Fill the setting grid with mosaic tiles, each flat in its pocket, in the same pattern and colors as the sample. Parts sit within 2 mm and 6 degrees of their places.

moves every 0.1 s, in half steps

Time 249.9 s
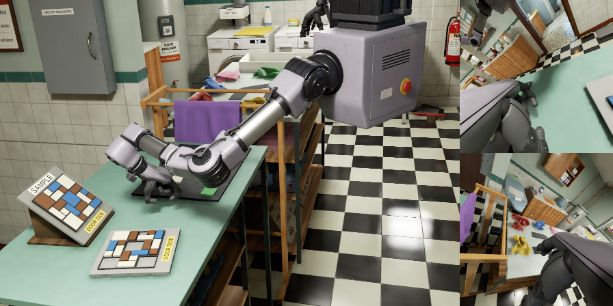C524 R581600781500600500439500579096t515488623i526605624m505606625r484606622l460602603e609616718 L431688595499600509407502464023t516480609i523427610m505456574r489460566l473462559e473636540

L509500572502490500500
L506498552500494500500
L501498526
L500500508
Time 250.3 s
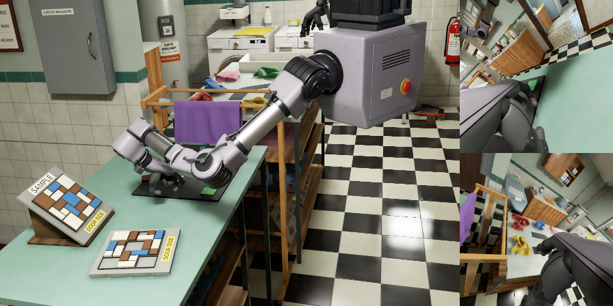C524 R581600781500600500439500579096t515488623i526605624m505606625r484606622l460602603e609616718 L433688607498600509409502459023t516480609i523427610m505456574r489460566l473462559e474642549

hold
hold
B500500499
B503500493
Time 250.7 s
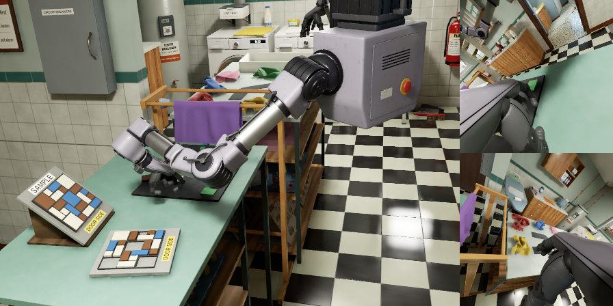C524 R581600781500600500439500579096t515488623i526605624m505606625r484606622l460602603e609616718 L433688607498600509409502459023t516480609i523427610m505456574r489460566l473462559e474642549

B507501482
B512502469
B516502457
B521502447
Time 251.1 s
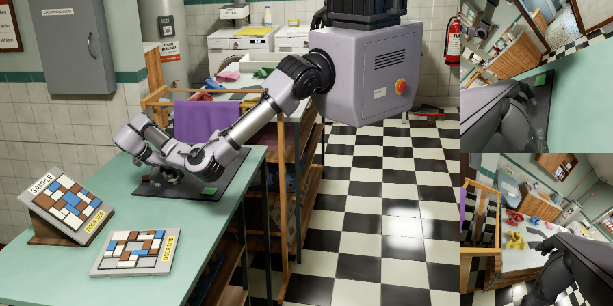C524 R593600785500600500446500584096t515488623i526605624m505606625r484606622l460602603e616616719 L431688623499600509406502467023t516480609i523427610m505456574r489460566l473462559e468642562

B524503437
B526503431
B529503425
B530503423
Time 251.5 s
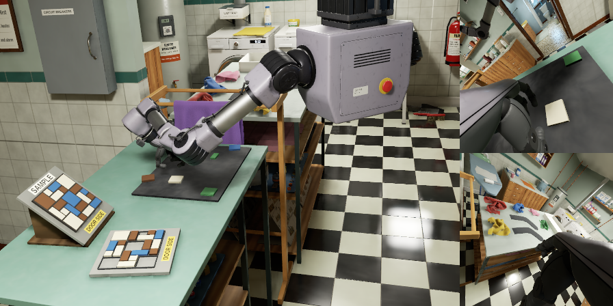C524 R624600789500600500464500593096t515488623i526605624m505606625r484606622l460602603e634616720 L432688664501600509401502487023t516480609i523427610m505456574r489460566l473462559e456642597

B529503424
B528503426
B526502431
B524502438
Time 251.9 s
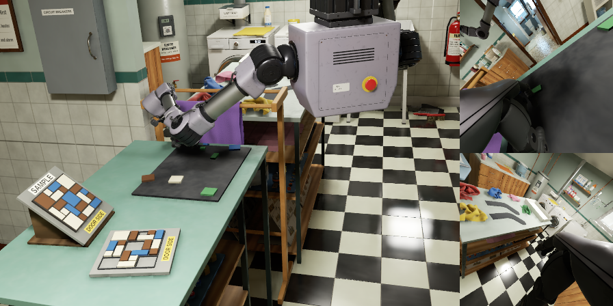C524 R658600786500600500485500599096t515488623i526605624m505606625r484606622l460602603e652616716 L443688706503600508400502509023t516480609i523427610m505456574r489460566l473462559e451642636

B520502447
B516502457
B512502469
B507501481
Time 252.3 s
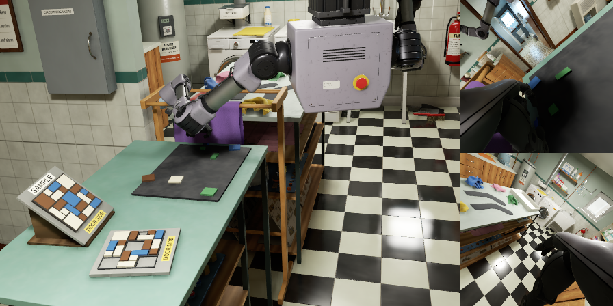C524 R678600780500600500499500600096t515488623i526605624m505606625r484606622l460602603e662616712 L455688730504600508403502523023t516480609i523427610m505456574r489460566l473462559e453642659

hold
hold
hold
L500500502502500500500
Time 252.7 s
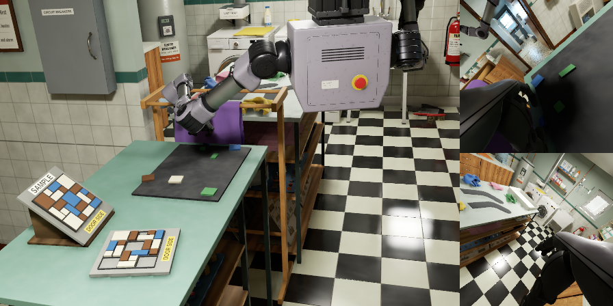C524 R680600780500600500500500600096t515488623i526605624m505606625r484606622l460602603e663616712 L456688732504600508403502524023t516480609i523427610m505456574r489460566l473462559e453642661

hold
hold
L519520517500496500500
L533538531502492500500
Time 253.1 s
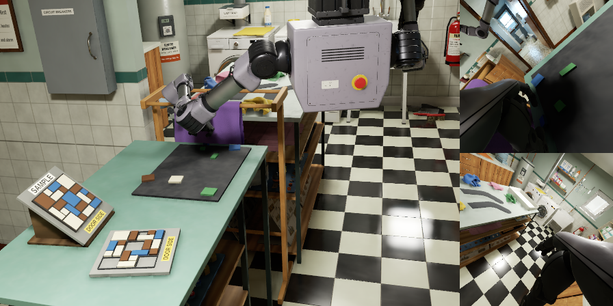C524 R680600780500600500500500600096t515488623i526605624m505606625r484606622l460602603e663616712 L457689734504600509403502523023t516480609i523427610m505456574r489460566l473462559e455643662

L529534523
L508518508
L500506502
hold
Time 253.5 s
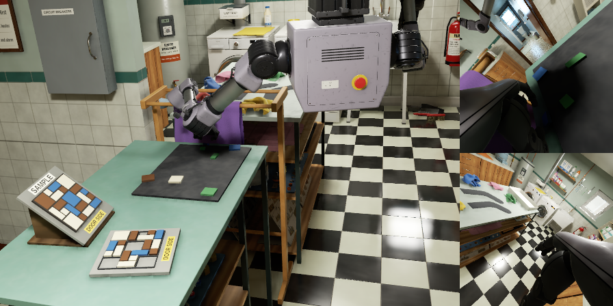C524 R680600780500600500500500600096t515488623i526605624m505606625r484606622l460602603e663616712 L461694737504599510402502520023t516480609i523427610m505456574r489460566l473462559e459647665

hold
hold
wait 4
L498512498490500496500t500497500i500504500
L498524496480502493500t500495500i500506500
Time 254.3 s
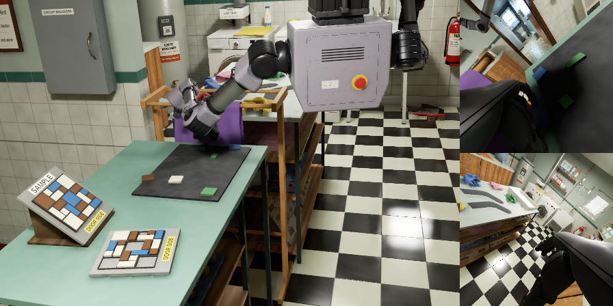C524 R680600780500600500500500600096t515488623i526605624m505606625r484606622l460602603e663616712 L460695736505600507402503520023t516480609i523427610m505456574r489460566l473462559e460647666

L502522498486502493500
L504518498i500506500
Li500506500
Lt500499500i500506500
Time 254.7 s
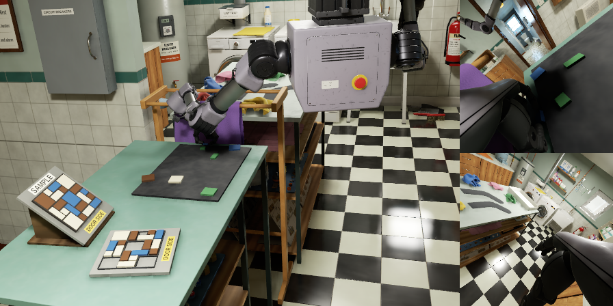C524 R680600780500600500500500600096t515488623i526605624m505606625r484606622l460602603e663616712 L461699736508600500403508521014t516475609i522435610m505456574r489460566l473462559e463648671

Lt500498500i500506500
L498500500t500497500i500506500
Lt500496500i500506500
Lt500500499i500502499
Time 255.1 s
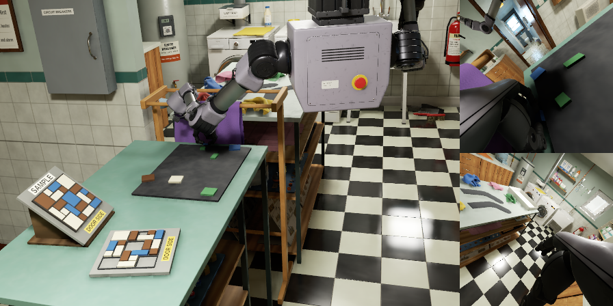C524 R680600780500600500500500600096t515488623i526605624m505606625r484606622l460602603e663616712 L461699736508600501402508521009t516473609i522441611m505456574r489460566l473462559e463648671

Lt500497498i500503497m500500499r500500499l500500499
Lt501495498i500505496m500500497r500500497l500500497
Lt501493498i500506497
Lt501492498i499507497m500500497r500500497
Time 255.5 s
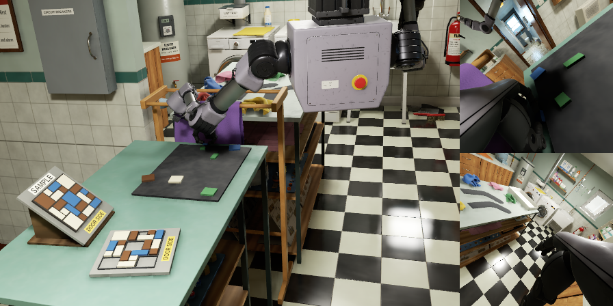C524 R680600780500600500500500600096t515488623i526605624m505606625r484606622l460602603e663616712 L461699736508600501402508521008t515472608i522442609m505456572r489460564l473462557e463648671

Lm500500497r500500497l500500498
Lm500500497l500500498
L500500500i499508496m500500497r500500497l500500498
L500492500m500500497r500499497l500500498
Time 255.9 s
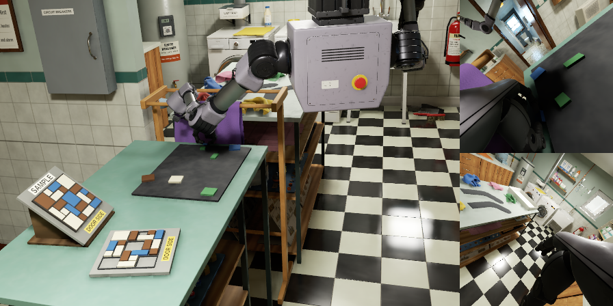C524 R680600780500600500500500600096t515488623i526605624m505606625r484606622l460602603e663616712 L461699736508600501402508521008t515472609i522442610m505456568r489460560l473462555e463648671

L498480496
L483464483500500502500m500500497r500499497l500499498
L466456463498498504500
L450458444498498504500i500506497m500500497r500499498l500499498
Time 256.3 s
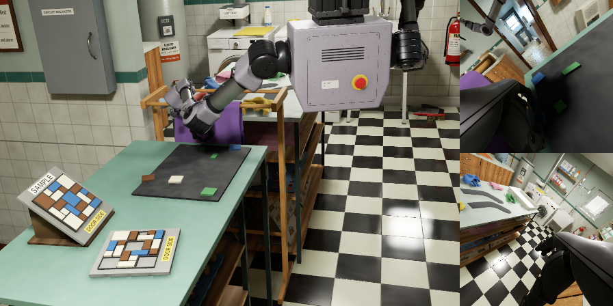C524 R680600780500600500500500600096t515488623i526605624m505606625r484606622l460602603e663616712 L457692732506600500402506520008t515472609i522442610m505456565r488458557l473461553e457645665

L441470432500498504500i500507497m500499498
L433486427500496506500r500499499l500499499
L435500431500496506500m500499499l500499499
L448500444500498504500t502494497i500505497
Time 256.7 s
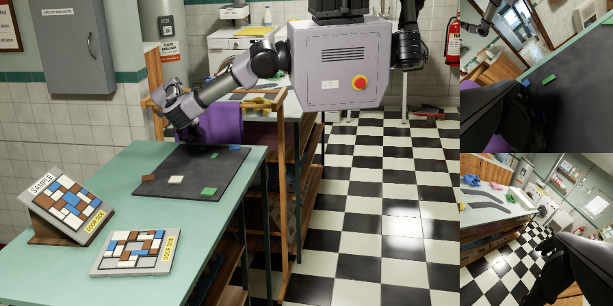C524 R680600780500600500500500600096t515488623i526605624m505606625r484606622l460602603e663616712 L443689717501600500402501518009t515472609i522442610m505455563r488457556l472460551e443632649

L464496461t502496498i500503498m500500501r500500501l500500501
L481496481m500501502r500501502
Lm500501503r500501503l500501502
Li500504498
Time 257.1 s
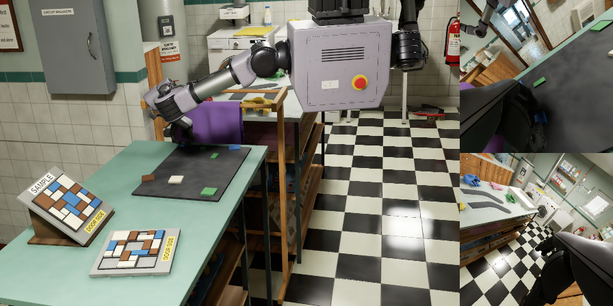C524 R680600780500600500500500600096t515488623i526605624m505606625r484606622l460602603e663616712 L439688712501600501402501517008t516472609i522442610m505456565r488458557l472460552e439625645

L500500500498500502500
hold
L500500500500500500500
hold
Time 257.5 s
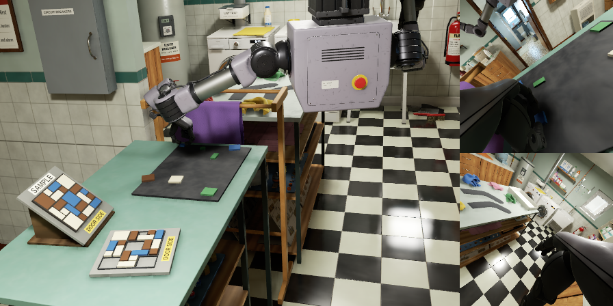C524 R680600780500600500500500600096t515488623i526605624m505606625r484606622l460602603e663616712 L438688712500600500402500517008t516472609i522442610m505456566r488458559l473461553e439625645

B499500501
B493498507
B481496518
B468492532
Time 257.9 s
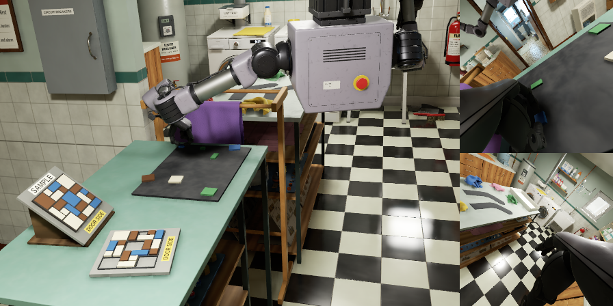C524 R677599779500600500498500600096t515488623i526605624m505606625r484606622l460602603e662616710 L437688706500600500401500515008t516472609i522442610m505456566r488458559l473461553e440625639

B457489543
L502500498 B448486551
B442485557
B439484561
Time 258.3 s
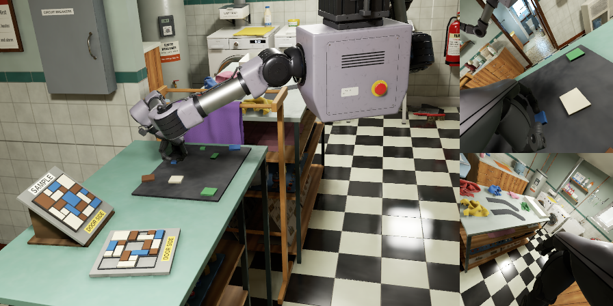C524 R660600771500600500483500599096t515488623i526605624m505606625r484606622l460602603e655616702 L433688663500600500400500500008t516472609i522442610m505456566r488458559l473461553e446625598

B441484559
B445485555
B453487547
Lt500497499m500500501r500500501l500500501 B462490539
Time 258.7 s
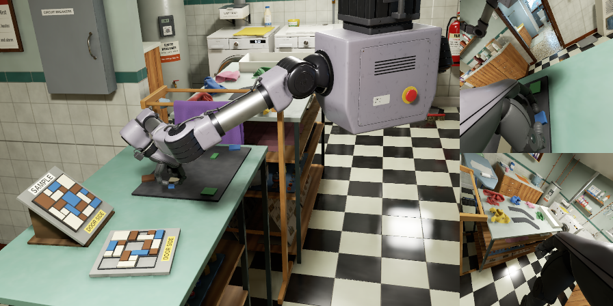C524 R642600760500600500467500594096t515488623i526605624m505606625r484606622l460602603e649616690 L437688616500600500401500484008t516472608i522442610m505456566r488458559l473461553e459625553

B473493528
B486497514
hold
hold
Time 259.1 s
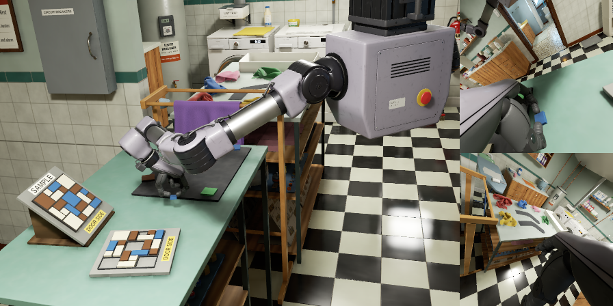C524 R637600755500600500462500592096t515488623i526605624m505606625r484606622l460602603e647616687 L439688601500600500402500479008t516472609i522442610m505456567r488458559l473461554e465625539

hold
hold
hold
L489500476504502500500
